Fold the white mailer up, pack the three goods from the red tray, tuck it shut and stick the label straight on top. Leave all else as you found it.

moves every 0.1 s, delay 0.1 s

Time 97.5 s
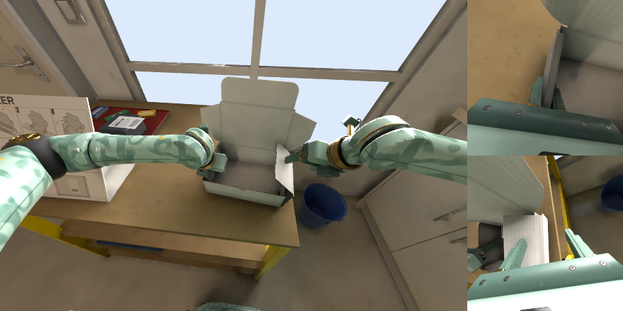C546 R547588329475581553595531496074e624544265 L484609341511588546597499477013e406556304

R472508507501496506500
R474508506500498502497
R482508504499501498500
R493508501499503495500
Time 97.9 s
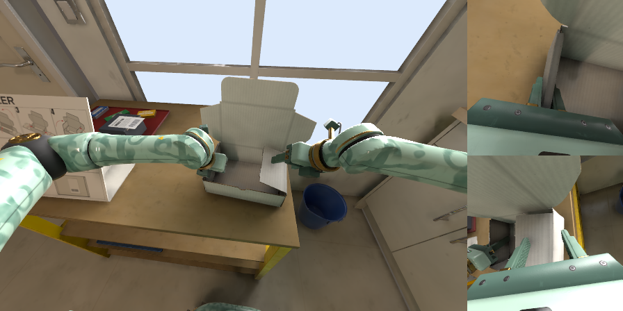C546 R536591331467578554593538502063e620549271 L484609341511588546597499477013e406556304

R499508500499504492500
R500510499498505490489
R501514499497507489500
R501519498496507488491e480495519
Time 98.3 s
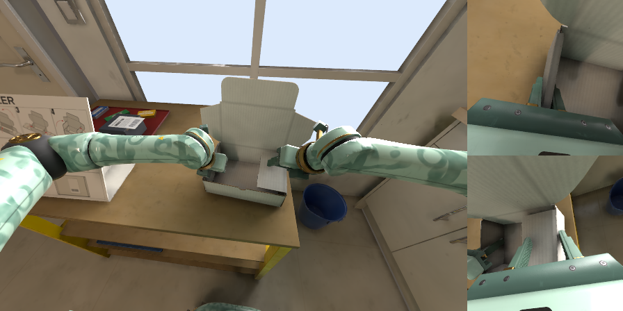C546 R535594331479581554596528496053e614548277 L484609341511588546597500477013e406556304

R502520498496507488500e478495519
R500522499497506489497
R501522499497507488500
R501521499496507488500
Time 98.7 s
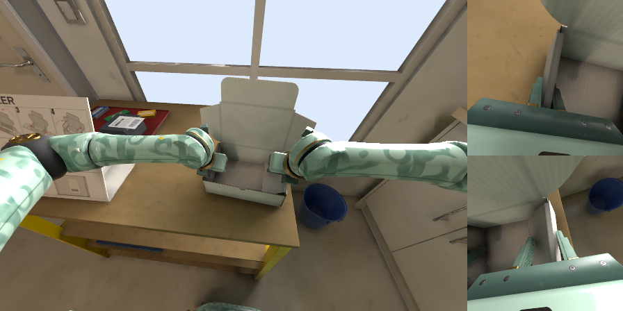C546 R535601330498585552598512485043e606546284 L484609341511588546597499477013e406556304

R501513500
hold
R501502501500500499500
hold
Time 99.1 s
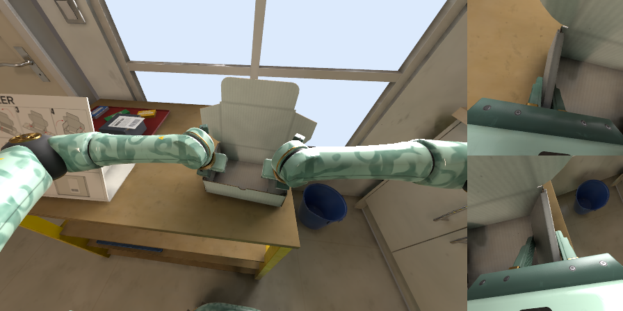C546 R536606329510587549598501479042e600547288 L484609341511588546597500477013e406556304

hold
R504501500499501500482
R507501499499501500471
R506500499
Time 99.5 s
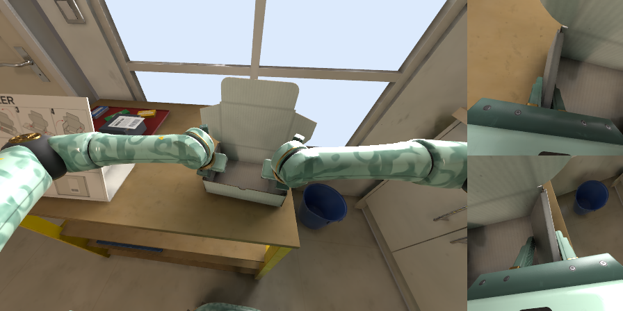C546 R536606329511586549598500478031e600546288 L484609341511588546597499478013e406556304

R504502499
R503506500
R502510500500500499494
R502514500499500499500
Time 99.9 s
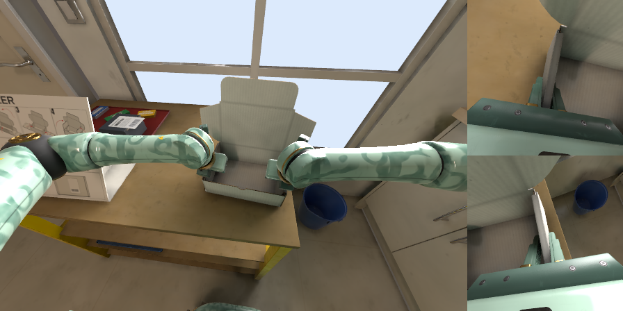C546 R538606329510586550598501478016e603547287 L484609341511588546597499477013e406556304

R502518500498500499492
R502516500498500499492
R499513501498499500495
R499511502499500500495
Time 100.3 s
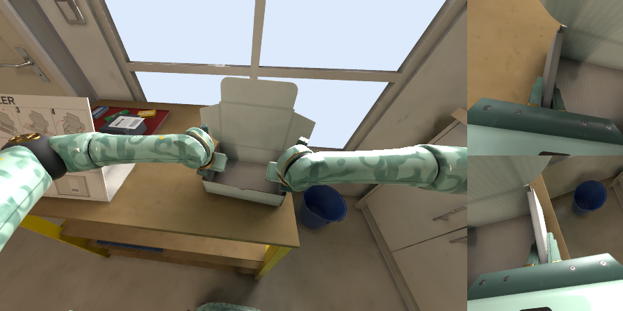C546 R539608329511586550598500478009e602548287 L483609341511588546597499477013e406556304

R499510502500500500495
hold
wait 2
R499510502500500500510
R499511502500500500504
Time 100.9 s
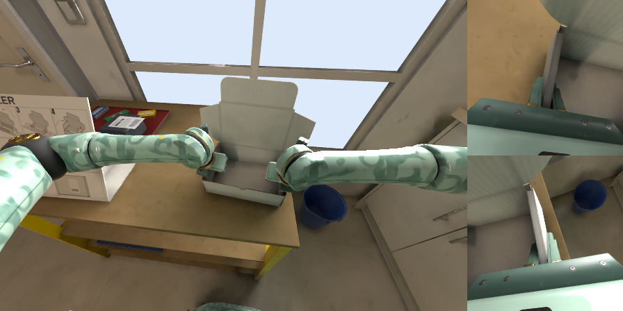C546 R539608329511586549598500478009e602548287 L483609341511588546597499477013e406556304

R499512502
R500512502
R500514502
hold
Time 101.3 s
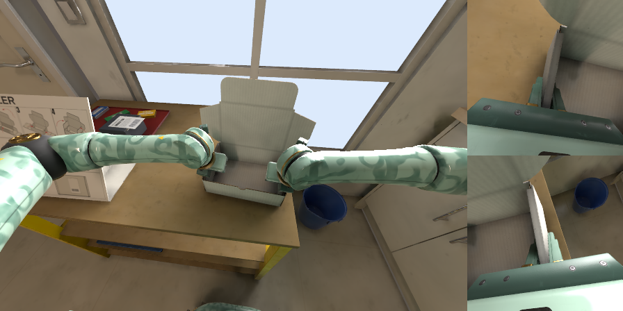C546 R539609329510587548598501478013e603548287 L484609341511588546597499477013e406557304

hold
R501513503
hold
hold
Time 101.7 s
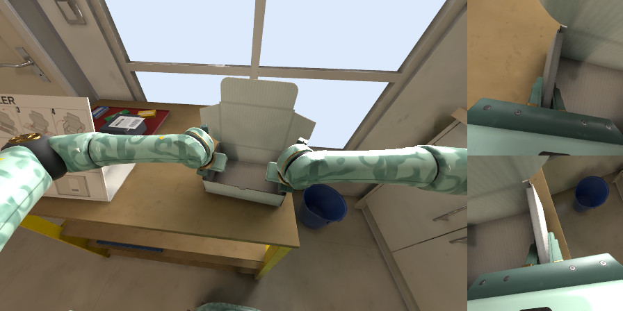C546 R538609328509588547598501479013e603549287 L484609341511588546597499477013e406557304

hold
hold
hold
hold
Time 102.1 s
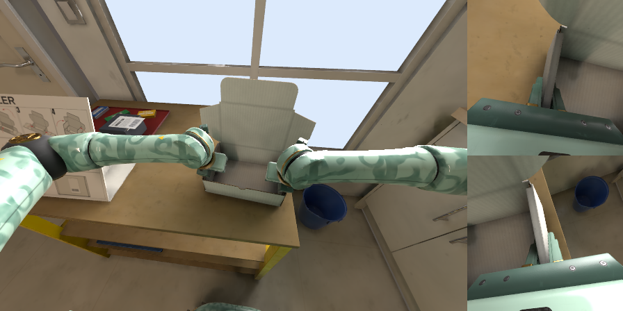C546 R538609328509588547598501479013e603549287 L484609341511588546597499477013e406557304

L500508503
L500505503503499500487
L500505503
L501505503503500500500
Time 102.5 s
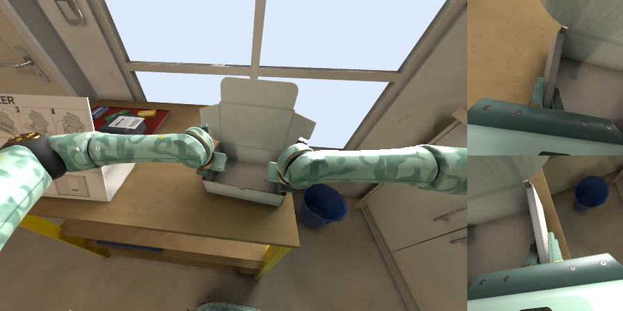C546 R539609328509588547598501479013e603548286 L483609341511588546598500478009e406556304

hold
L500505503
L500507503
L500508503
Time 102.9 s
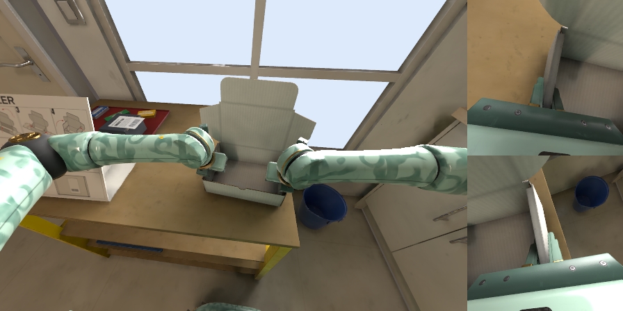C546 R538609328509588547598501479013e603548286 L483609341510588546598500478009e406556304

hold
hold
L500510503
L500512503503500499508
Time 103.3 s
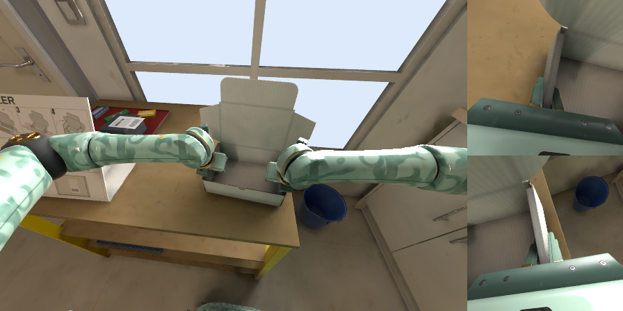C546 R538609328509588547598501479013e603548287 L483609341510588546598500478009e406556304

L499514503
L499515503503500500510
L498516503502500500500
L498517503
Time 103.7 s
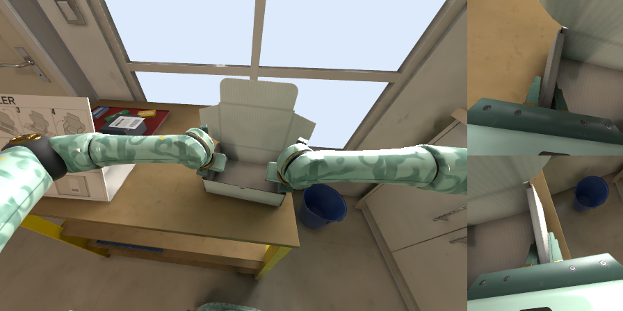C546 R538609329509588547598501479013e603549287 L483609341510588547598500478019e406557304

hold
L498518503
L498518504504500499492
hold
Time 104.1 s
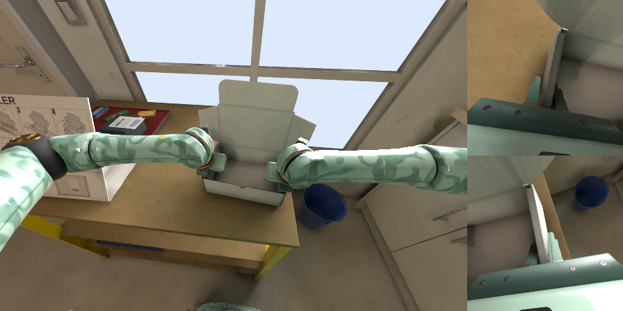C546 R538609329509588547598501478013e602549287 L483610341510588546598500478018e406557304

hold
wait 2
R500504504 L499506503
R500497504503500499496 L501496503504500500503
R500495504 L501494503
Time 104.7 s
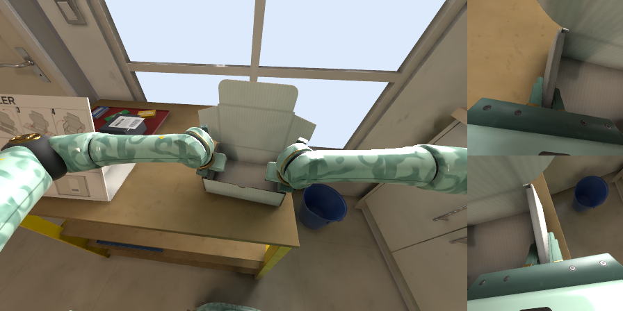C546 R538609328510588546598501478013e602548287 L483609341510589545598500478011e406556304

L501496502504500499497
hold
L501500499501500499497
hold
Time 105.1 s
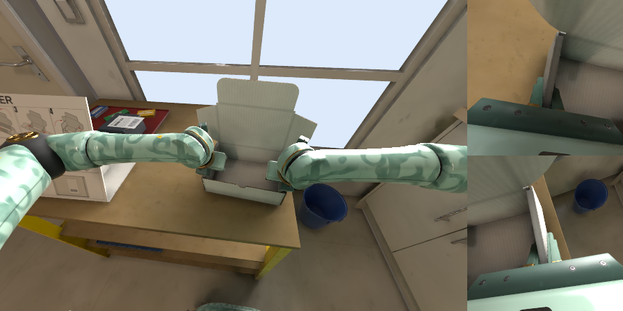C546 R539607328510587549598501478010e603547286 L483607341510587548598501478010e406556303

R498500500 L501500501501501500500
R494500500500503500500 L499500505501503500500
R489500501500506500500 L496501511500506500500e493497497
R484500502500508500500 L493501517500509499500
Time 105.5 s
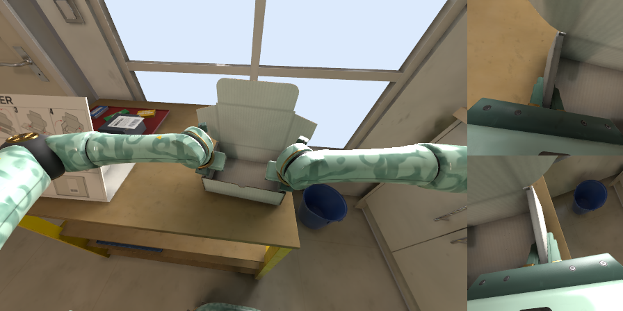C546 R538607328511586549597500477010e601547287 L482608342511587549597501477009e405556303

R481500502500510500500 L491501520500510499500
R480500502500511500500 L491501521500511500500
R481500502500510501500 L492501520500511500500
R483500502501509501500 L493501517500509499500
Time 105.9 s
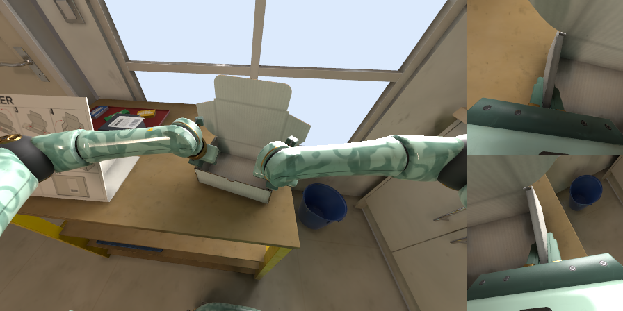C546 R532608329518587546593500464010e592546292 L478608350517587547593501464009e401555301

R486499501501507500518 L495500514500507499519
R491499501500504500500 L497500508
hold
L500500500
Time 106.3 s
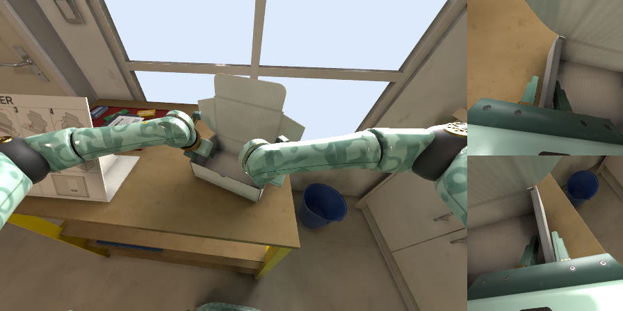C546 R526607330523587545589500454028e584545295 L476608356523587544589500454028e399555299

R500500499
L500500500500501500500
hold
hold
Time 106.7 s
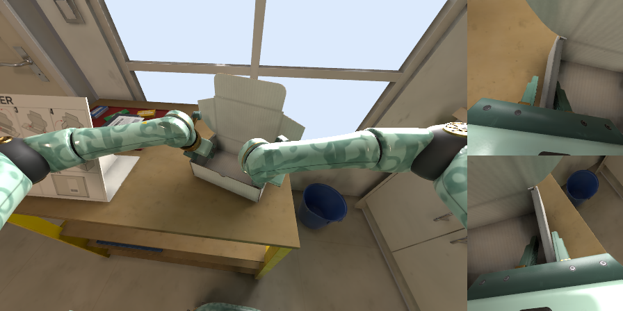C546 R526607330523587545589500454028e584545295 L476608356523587544589500454028e399555299

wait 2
L500500499
R500500499 L500500498
R500500498
hold
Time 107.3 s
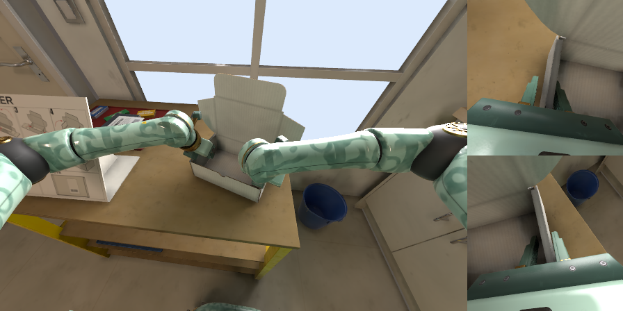C546 R526608330522587545589500454028e584545295 L476608356523587544589500454028e399555299

hold
hold
R500497500 L500497499
R500492500e498487498 L500491499e500497497
R500484499501500500500e497476496 L500484499e502493494
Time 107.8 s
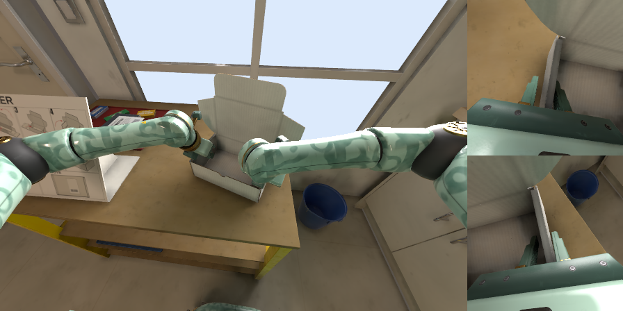C546 R526607330522587544589500454028e584545295 L476607356523587544589500454028e398555299

R500477498e497470493 L500477498501500500500e503487492
R500473498e497469492 L500473498e503483492
R500471500e498468492 L500471500e503481493
R500474500e498473493 L499475500e503482494
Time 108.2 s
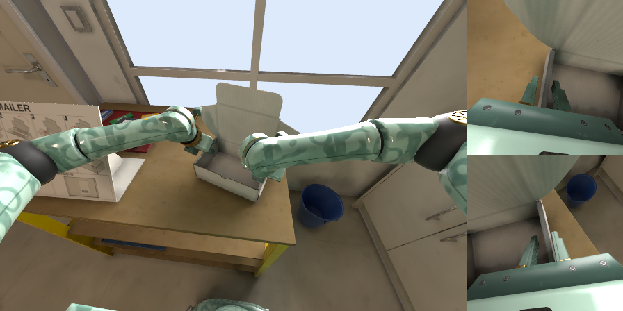C546 R526606334523586545589501454028e583542297 L476606360523586545589500454028e400559301

R500480500e498478493 L500480499e503484494
R500481499e498480493 L500481499e504483494
R500478499e498478493 L500479500e504482494
R500479499e498478493 L500479500e504482494
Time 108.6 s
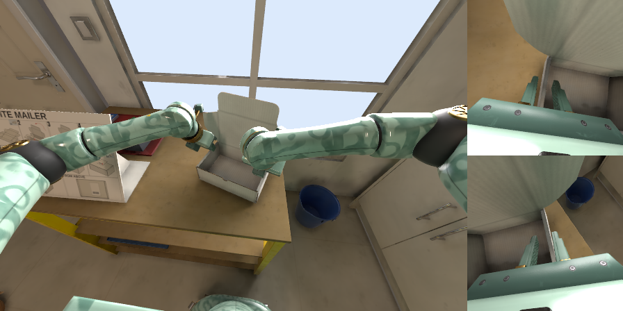C546 R527605338523586545589501454028e583540298 L477606364523586545589500454028e402560302

R500479500e498477493 L500478499e504482494
R500479500e498477493 L500478499e504481494
R500478500e498478494 L500479499e504482494
R500482499e498481494 L500482500e505485495
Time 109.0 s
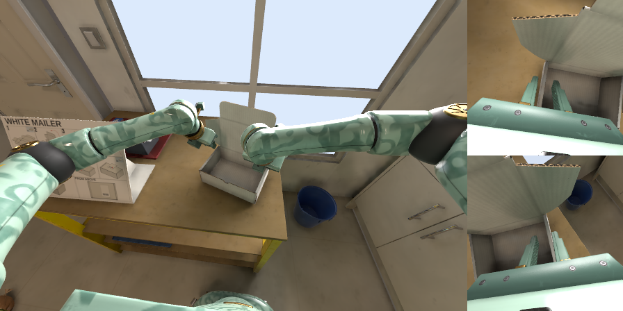C546 R527606342523586545589501454028e582540299 L477606368523586545589500454028e404562304

R501488500e498486495 L500488500e505489495
Re499494497 L500495500499500500500e504497496
R500499499
L500501500
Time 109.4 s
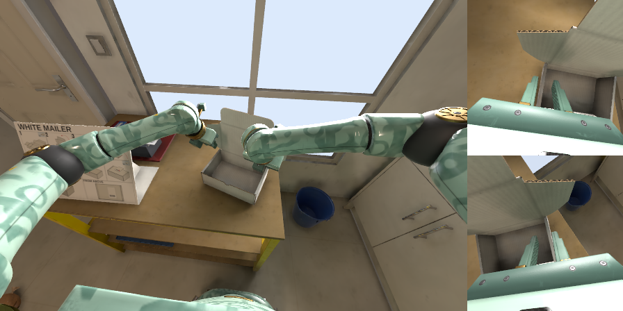C546 R528609345523586545589501454028e582541300 L477609371523587544589500454028e406564304

R500498500500500500500
hold
R500498498499500500504 L499498497500499500508
R496499489497495502500 L491501484495493501500
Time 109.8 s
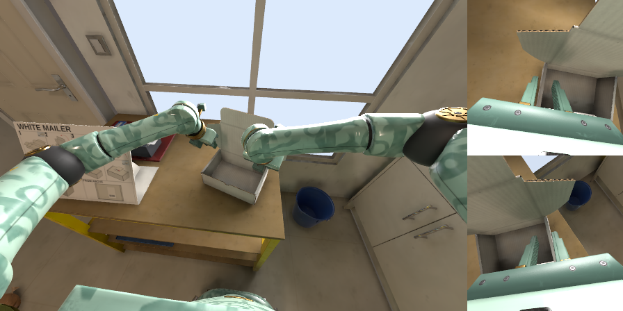C546 R528608344523587545589500454028e582541299 L477609371523587544589500454028e406564304

R492498477493488504505 L481505467489486502520
R490498465489482505500 L471508450484479502500
R487497458487478507505 L465509439480474503513
R486498454486476507500 L462510434478472503500
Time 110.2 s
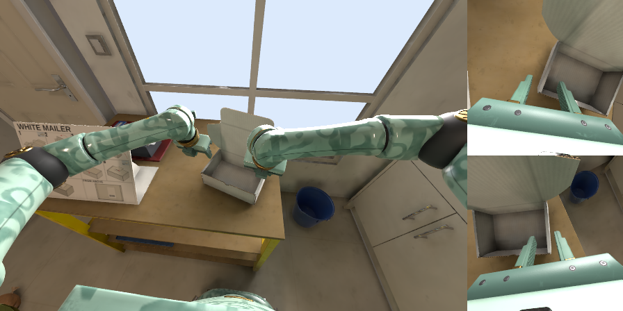C546 R524608334510592537596501472042e587541298 L468611355512594533597496476062e400563301

R486497455486477507503 L463509435478472503508
R488497459487479507500 L467508441480475503500
R490498466489483506500 L474506451483479503500
R494499480493490503500 L485504470489487502500
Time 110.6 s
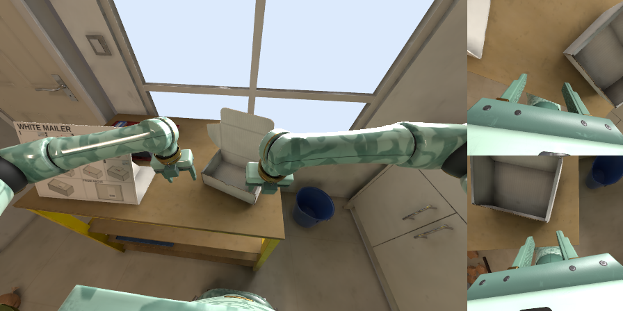C546 R519607316491598520600509503045e595543295 L454615330502600508599497514071e389558295

R498499492497496501500 L494501488
hold
hold
hold
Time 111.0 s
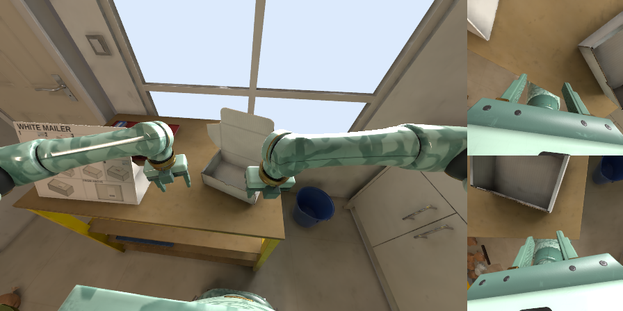C546 R518607313488598515599511509045e596543294 L452616325500600501598500522071e386557292

B499502498
B498507493
R499500499 B497512486
B496517480
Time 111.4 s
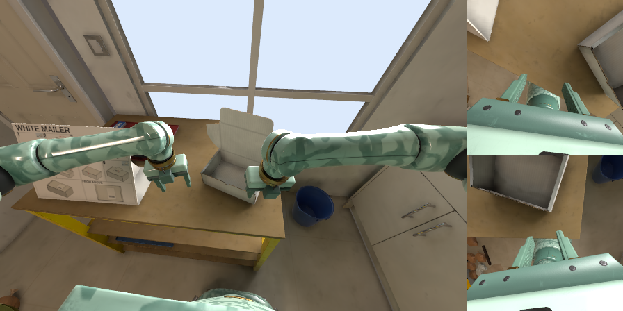C546 R518607313488598515599511508045e596543294 L451616325500600501598500522071e386557292

B495522475
B494527470
B493531465
B492535460
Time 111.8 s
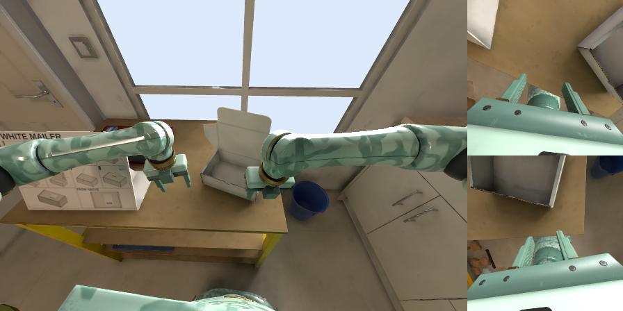C546 R518607313488598515599511508045e596544295 L451616325500600501598500522071e387557291

B492539456
B491543452
B490546448
B490548445
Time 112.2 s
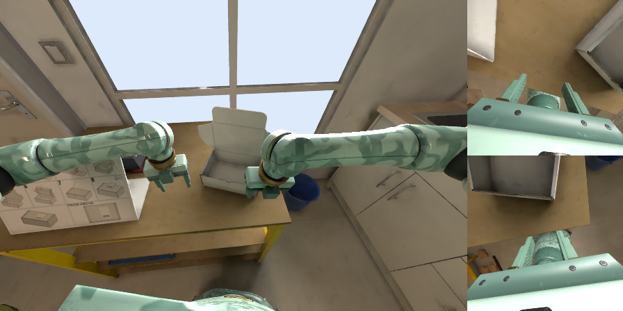C546 R518607313488598515599511508045e596544296 L452616325500600501598500522071e387557291

B490550444
B489552442
B489553441
B489553441
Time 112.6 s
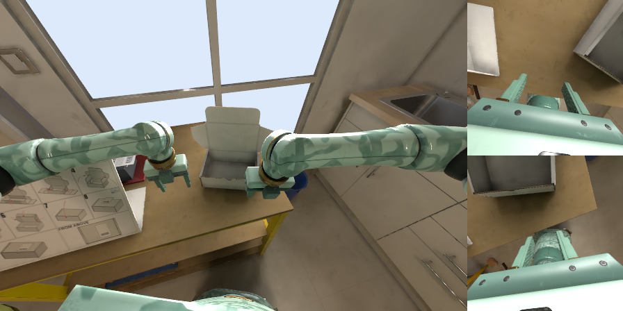C546 R518607313488598515599511508045e597544296 L452616325500600501598500522071e388557291

B489553441
B490552441
B490551443
B490549444
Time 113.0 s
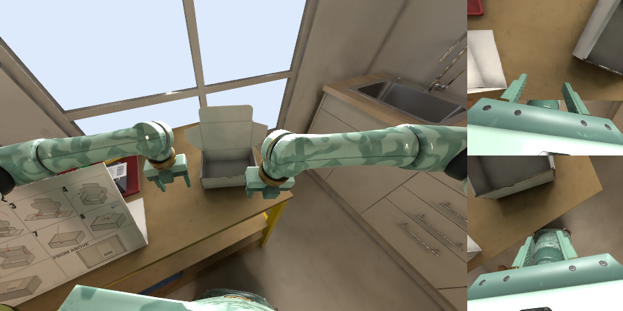C546 R518607313488598515599511508045e597544296 L452616325500600501598500522071e388557291

B490547447
B491544451
B491540455
B492537459
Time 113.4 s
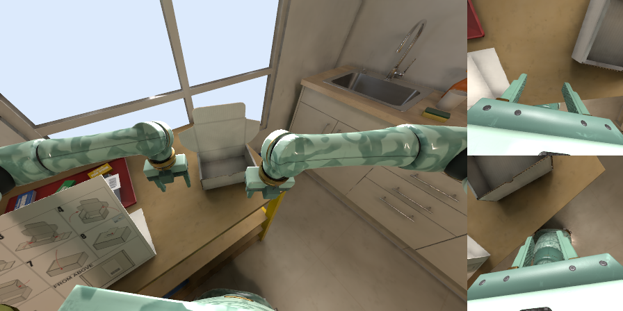C546 R518607313488598515599511508045e597544296 L452616325500600501598500522071e388557291

B493533463
B494528468
B494523473
B495519479
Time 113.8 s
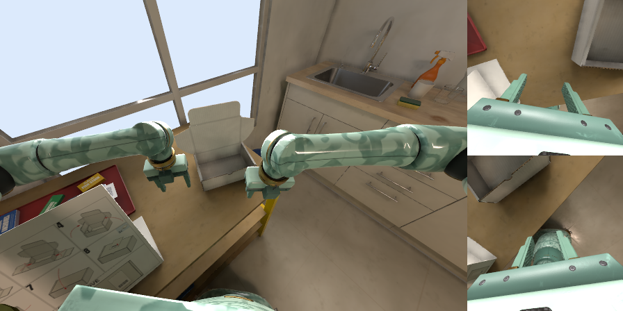C546 R518607313488598515599511508045e596544295 L452616325500600501598500522071e387557292

B497514484
B498508491
hold
hold
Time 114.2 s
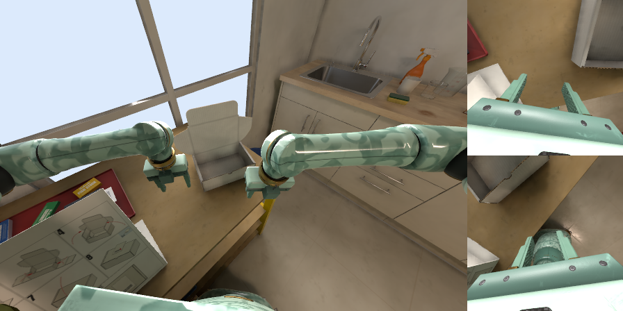C546 R518607313488598515599511508045e596544294 L452616325500600501598500522071e387557292

hold
hold
L497500501
L483500505502500500500
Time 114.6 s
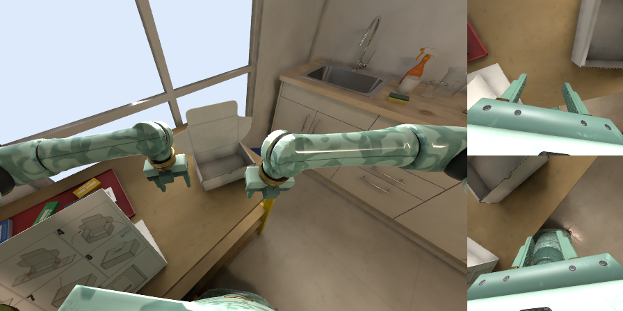C546 R518607313488598515599511508045e596544294 L452616325500600501598500522071e387557293

L465499511503500501500
L448499516504500501500
L439500519506500501500
L434500520506499502500
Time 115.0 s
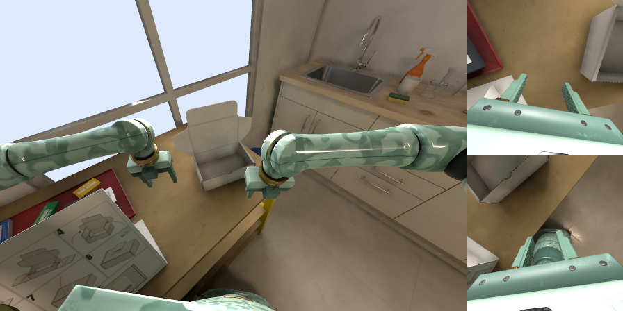C546 R518607313488598515599511508045e596544294 L435616330499600506598500522071e380555286

L434500518506499502500
L433499511506498502500
L432500502505497502500
L433499491504494502500
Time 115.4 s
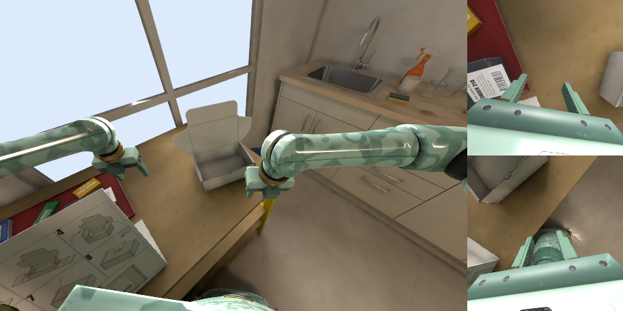C546 R518607313488598515599511508045e596544294 L407616336497599514597500524071e370550271

L434499482504492502500
L436499476503491502500
L437500473503491501500
L437500472503491501500
